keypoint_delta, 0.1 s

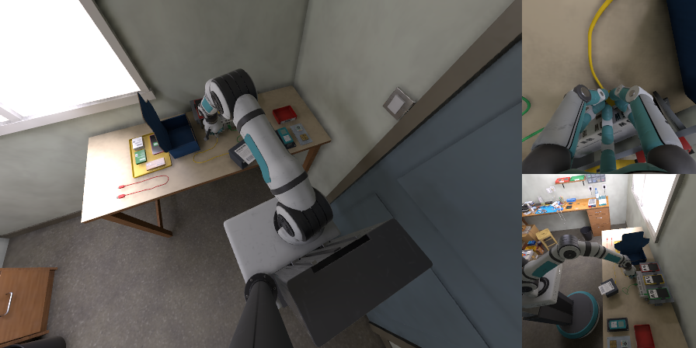R -270 809 710, -11 95 29, -34 -31 89, 16, tips 0 -15 146, 14 -5 146, 13 11 147, -12 11 147, -14 -5 146. Base. Camera 1692, 0 89 46, 100 0 0

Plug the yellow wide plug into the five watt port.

R500498500504503488496496509t500490500i509497500m491512495r508512495l491497500 B500500500
